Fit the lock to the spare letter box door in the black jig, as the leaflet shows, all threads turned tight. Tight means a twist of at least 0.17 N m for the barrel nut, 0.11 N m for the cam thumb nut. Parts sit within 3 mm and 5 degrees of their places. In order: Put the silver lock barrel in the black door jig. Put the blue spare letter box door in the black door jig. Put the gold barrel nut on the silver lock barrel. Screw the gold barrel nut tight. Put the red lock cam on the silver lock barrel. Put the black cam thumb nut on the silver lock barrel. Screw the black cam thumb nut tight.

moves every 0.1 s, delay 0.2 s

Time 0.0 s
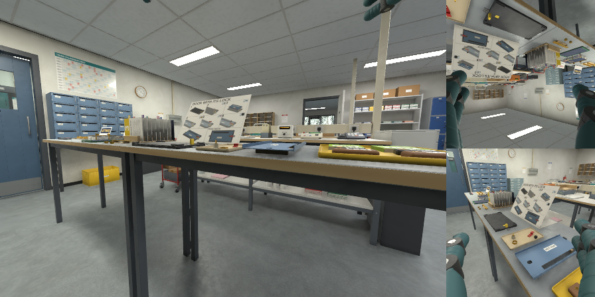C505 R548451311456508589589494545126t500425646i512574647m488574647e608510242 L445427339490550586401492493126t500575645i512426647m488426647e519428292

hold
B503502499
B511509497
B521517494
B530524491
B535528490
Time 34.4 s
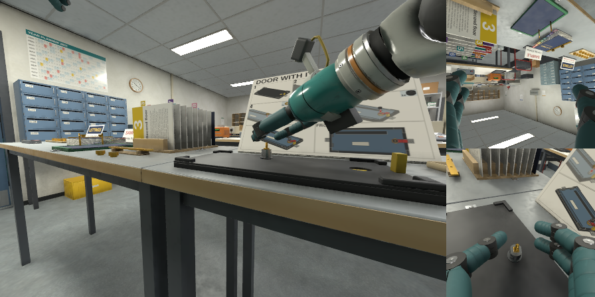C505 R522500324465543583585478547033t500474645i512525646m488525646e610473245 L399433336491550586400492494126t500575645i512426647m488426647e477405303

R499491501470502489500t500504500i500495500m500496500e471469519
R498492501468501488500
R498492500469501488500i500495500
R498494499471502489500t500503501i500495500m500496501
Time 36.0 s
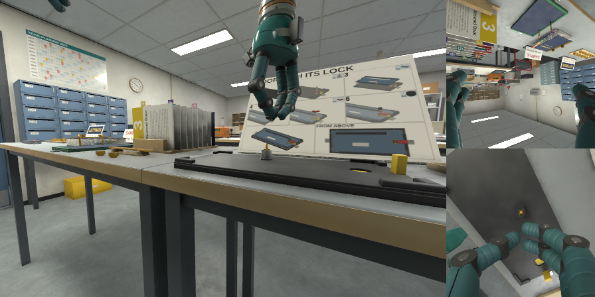C505 R523492321500600500584500555002t500491642i512510644m488510644e571443265 L399434335491550586400492495126t500575645i512426647m488426647e477405303

R496518507
R497520506500499500500i500501500
R498520504
R499518502e500507502
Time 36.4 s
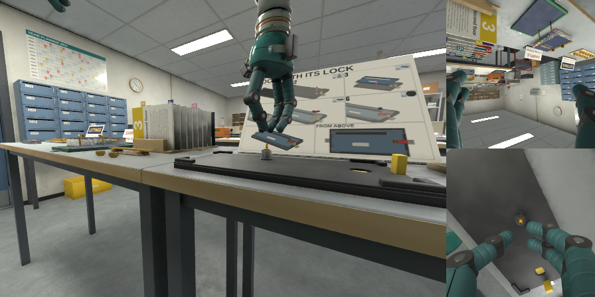C505 R522499324500600500583500556016t500482645i512516647m488516647e570448268 L399434335491550586400492495126t500575645i512426647m488426647e477405303

R499515500e501505501
R500511500e500504502
R500509500
R500506500
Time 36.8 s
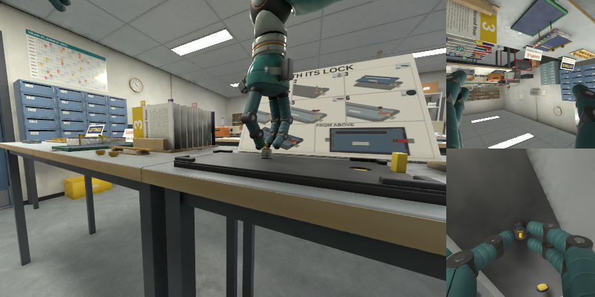C505 R521506325500600500583500556016t500482645i512516647m488516647e570450268 L399433336491550586400492495126t500575645i512426647m488426647e477405303

hold
hold
Rt500504500i500495500m500495500
hold
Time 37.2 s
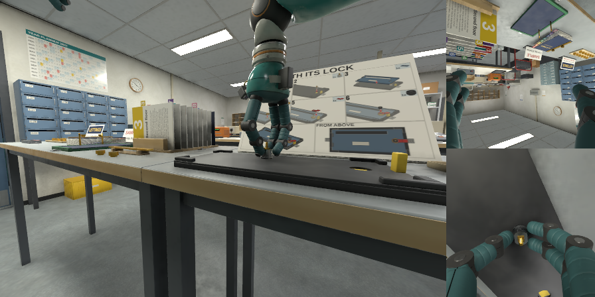C505 R522508325500600500583500556016t500482645i512516647m488516647e570451269 L399433336491550586400492495126t500575645i512426647m488426647e477405303

Rt500504500i500495500m500495500
Rt500499500i500495500m500499500
Rt500499500i500494500
Rt500504499i500497499m500496499
Rt500510496i500496497m500493497
